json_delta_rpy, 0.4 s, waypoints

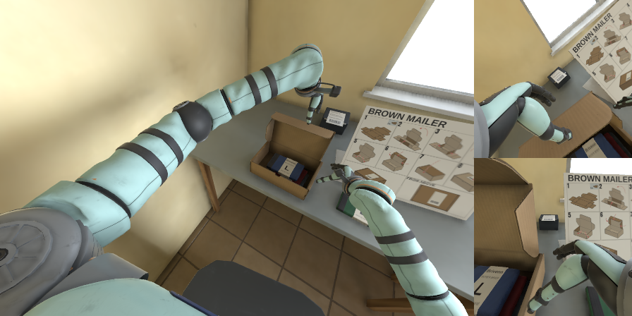R 563 -129 93, 33 61 -72, 88 -48 0, 81, tips 13 -12 103, 18 89 104, 3 89 106. L 632 -23 274, -6 -16 -99, -97 23 2, 57, tips 13 -5 104, 18 -74 105, 3 -74 105. Base. Head 21 44. Camera 114 29 606, 60 26 -76, 36 -93 -3

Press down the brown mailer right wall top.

{"right": {"position": {"x": 1.5, "y": 7.0, "z": -8.0}, "rotation": {"roll": 0.2, "pitch": -0.6, "yaw": 0.5}, "thumb": {"thumb_x": 0.0, "thumb_y": 0.0, "thumb_z": 0.1}, "index": {"index_x": -0.1, "index_y": 0.0, "index_z": 0.2}, "middle": {"middle_x": 0.0, "middle_y": 0.2, "middle_z": 0.0}}, "left": {"position": {"x": 0.3, "y": 0.3, "z": 0.0}, "rotation": {"roll": -0.1, "pitch": 0.0, "yaw": 0.0}, "thumb": {"thumb_x": 0.0, "thumb_y": -0.5, "thumb_z": -0.2}, "index": {"index_x": 0.0, "index_y": -0.4, "index_z": -0.1}, "middle": {"middle_x": 0.0, "middle_y": -0.5, "middle_z": 0.0}}, "base": {"forward": 0.1, "left": -0.2, "turn_left": 0.0}, "head": {"pan": 0.1, "tilt": 0.0}}
